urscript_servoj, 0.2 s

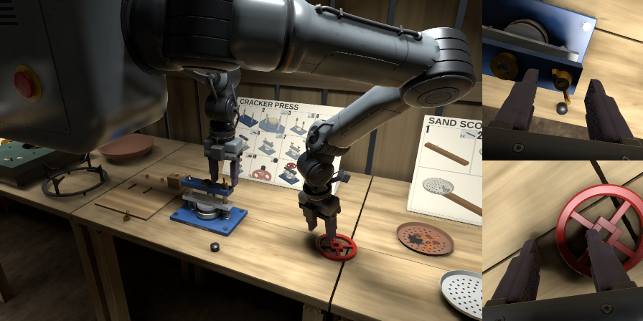R joints 74 58 -120 106 -43 -32 -26, 405 -346 38, 23 -10 -97, -40 -92 0, 50. L joints 83 -3 -108 88 -73 -7 5, 382 -69 144, 0 0 -100, 6 -100 0, 51. Torso joints 766. Base. Camera -368 -486 595, 82 40 -42, 43 -90 -2
servoj([1.2912, 1.0102, -2.0885, 1.8431, -0.7469, -0.5574, -0.4616]) # right
rq_move(120) # right
servoj([1.4492, -0.0480, -1.8782, 1.5393, -1.2681, -0.1163, 0.0824]) # left
rq_move(118) # left
set_torso([0.766])
set_base([0.000, 0.000, 0.0000])

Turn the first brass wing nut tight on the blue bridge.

servoj([1.4492, -0.0481, -1.8782, 1.5393, -1.2681, -0.1161, 0.0813]) # left
rq_move(226) # left
set_base([0.000, 0.000, -0.0003])
